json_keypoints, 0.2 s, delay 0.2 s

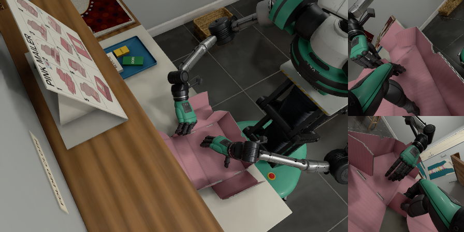R 554 -126 867, 33 14 -94, -2 99 14, 0, tips 14 36 124, 22 50 125, 4 48 125, -12 49 121, -27 49 109. L 478 9 814, 19 -1 -98, -5 100 -2, 96, tips 16 13 123, 22 -105 124, 4 -109 125, -12 -106 121, -28 -104 102. Base. Camera 876 307 1884, -27 -43 -86, -86 52 1
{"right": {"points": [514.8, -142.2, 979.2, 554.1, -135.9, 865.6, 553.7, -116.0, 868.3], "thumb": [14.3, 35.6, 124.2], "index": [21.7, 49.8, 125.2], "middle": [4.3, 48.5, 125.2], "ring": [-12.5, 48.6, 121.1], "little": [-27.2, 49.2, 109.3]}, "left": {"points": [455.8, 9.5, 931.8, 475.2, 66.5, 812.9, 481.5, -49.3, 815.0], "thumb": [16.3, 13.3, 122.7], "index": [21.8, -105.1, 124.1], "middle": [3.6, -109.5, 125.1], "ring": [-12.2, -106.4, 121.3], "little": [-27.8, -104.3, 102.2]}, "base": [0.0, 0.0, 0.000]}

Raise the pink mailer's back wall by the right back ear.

{"right": {"points": [458.0, -137.7, 953.3, 522.4, -130.6, 851.8, 521.2, -110.8, 854.3], "thumb": [18.3, 56.2, 116.1], "index": [20.2, 39.5, 120.8], "middle": [4.5, 44.8, 122.4], "ring": [-12.3, 47.4, 120.6], "little": [-27.1, 49.2, 109.3]}, "left": {"points": [457.6, 11.1, 923.8, 476.5, 66.8, 805.5, 483.2, -43.3, 806.2], "thumb": [15.8, 10.0, 123.8], "index": [20.1, -96.0, 126.4], "middle": [3.0, -104.7, 126.1], "ring": [-12.2, -106.6, 121.3], "little": [-27.9, -103.9, 102.4]}, "base": [-0.1, 0.2, 0.000]}
